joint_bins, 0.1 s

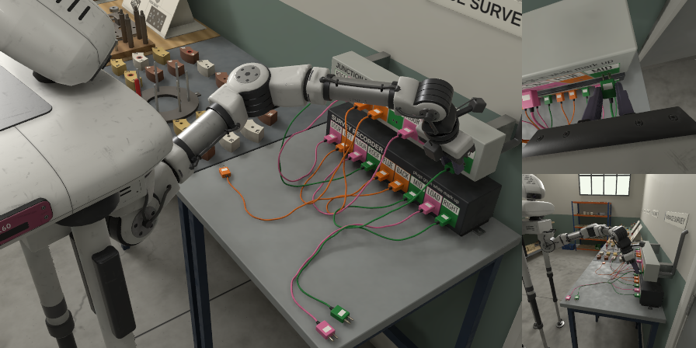R joints -10 108 89 76 -82 -79 -59, 867 -306 209, 49 -8 -87, -16 -99 0, 24. Torso joints 621. Base. Camera -122 -757 941, 54 58 -60, 73 -68 0

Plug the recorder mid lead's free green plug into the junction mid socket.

130 127 129 124 130 129 129 0 128 128 128 128
